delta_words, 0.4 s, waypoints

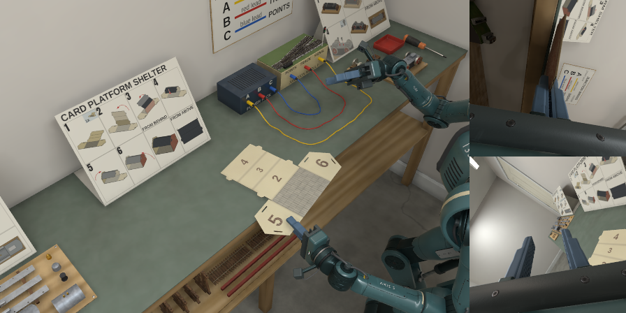R 274 753 1053, -93 -6 -37, -31 69 65, 41. L 141 1030 751, -56 0 83, 0 -100 0, 1. Base. Camera 1894, -1 71 70, 100 2 0

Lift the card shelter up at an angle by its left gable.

R left 9 near 4 tipaway 0 L right 3 up 21 near 2 tipaway 9 cw 5 tipleft 6 open 1
